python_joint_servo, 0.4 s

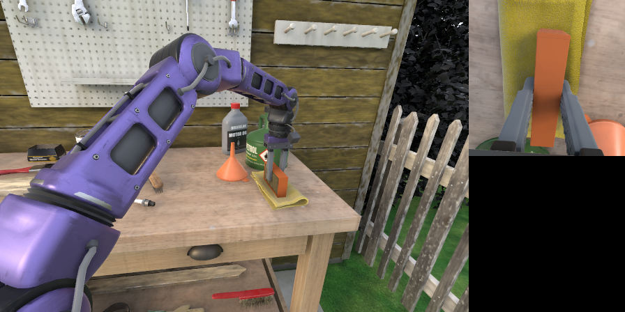R joints 38 52 -25 60 20 72 -53, 429 -493 52, 0 0 -100, 12 99 0, 28. Torso joints 70. Camera -159 -137 379, 87 -32 -36, -34 -94 2
arm.servo_j([0.669, 0.903, -0.432, 1.039, 0.354, 1.263, -0.933])
arm.gripper.move(0.028)
torso.move(0.070)

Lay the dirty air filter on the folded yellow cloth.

arm.gripper.move(0.060)
